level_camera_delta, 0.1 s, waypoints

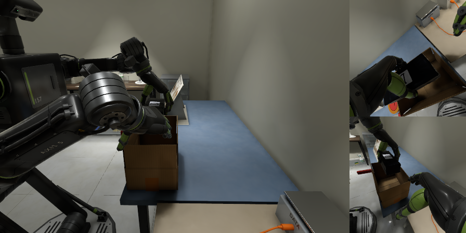R -88 226 428, -27 86 43, 73 -11 67, 96, tips 15 -12 123, 21 105 124, 5 106 125, -13 107 121, -28 104 102. L -75 228 647, -18 98 1, -98 -18 0, 72, tips 15 -2 125, 20 -89 125, 4 -89 125, -12 -88 122, -28 -102 103. Base. Camera 498, 0 37 93, 100 0 0

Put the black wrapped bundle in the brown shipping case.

R499502495498489489500t500500500i500500500m500500500r500500500l500500500 L500501499501500500486t499463496i500523498m500513498r501508500 B500500500
